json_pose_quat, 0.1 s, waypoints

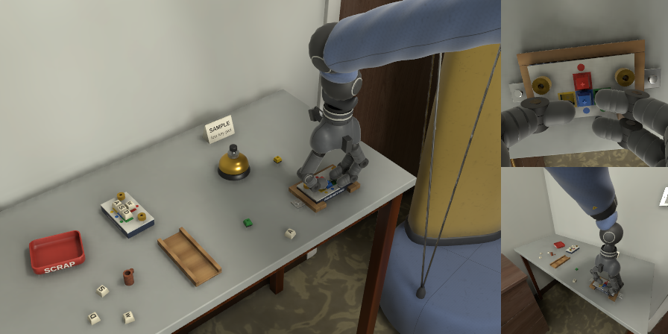R 297 -564 29, 0 0 -100, -39 92 0, 17, tips 0 -21 158, 15 19 160, -15 19 160. Camera 1293 -825 919, -77 7 -64, 9 100 0
{"arm": {"position": [0.297, -0.564, 0.029], "rotation": [0.001, 0.197, -0.980, 0.001], "gripper": 0.017, "thumb": [0.000, -0.021, 0.158], "index": [0.015, 0.019, 0.160], "middle": [-0.015, 0.019, 0.160]}}

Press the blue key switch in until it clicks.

{"arm": {"position": [0.295, -0.561, 0.036], "rotation": [0.002, 0.180, -0.984, 0.000], "thumb": [0.000, -0.021, 0.159], "index": [0.015, 0.019, 0.161]}}
